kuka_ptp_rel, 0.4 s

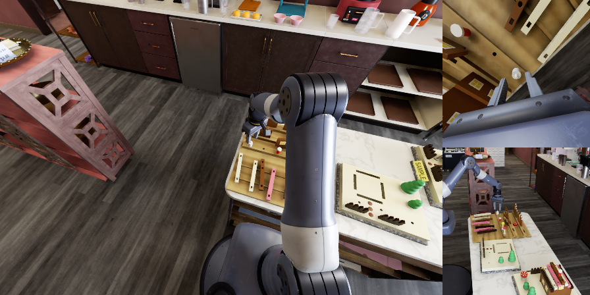R joints -26 54 72 0 54 145, 540 233 86, 0 0 -100, -87 49 0, 40. Torso joints 537. Base. Camera 8 181 752, 53 21 -82, 37 -93 0

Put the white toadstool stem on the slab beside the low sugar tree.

PTP_REL {A1 0.03, A2 3.82, A3 -0.10, A4 -0.04, A5 -3.69, A6 -0.50}
GRIP(17.9)
